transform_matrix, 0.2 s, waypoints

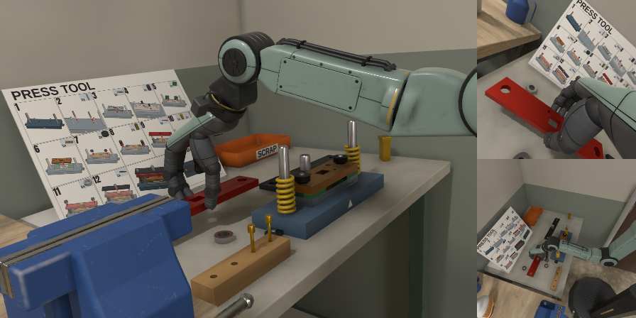R 384 461 60, 0 0 -100, 67 74 1, 44, tips 19 24 149, 31 87 150, 9 88 150, -13 51 68. Base. Camera -358 383 306, 97 0 -24, -2 -100 -8
matrix: -0.741 0.671 0.004 0.384 0.671 0.741 0.004 0.461 0.000 0.005 -1.000 0.060; gripper: 0.044; thumb: 0.019 0.024 0.149; index: 0.031 0.087 0.150; middle: 0.009 0.088 0.150; ring: -0.013 0.051 0.068
base: 0.000 0.000 0.000

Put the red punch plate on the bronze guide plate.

matrix: -0.741 0.671 0.002 0.388 0.671 0.741 0.002 0.447 0.000 0.002 -1.000 0.091; gripper: 0.029; thumb: 0.022 0.056 0.140; index: 0.030 0.072 0.147; middle: 0.007 0.073 0.146; ring: -0.013 0.052 0.067
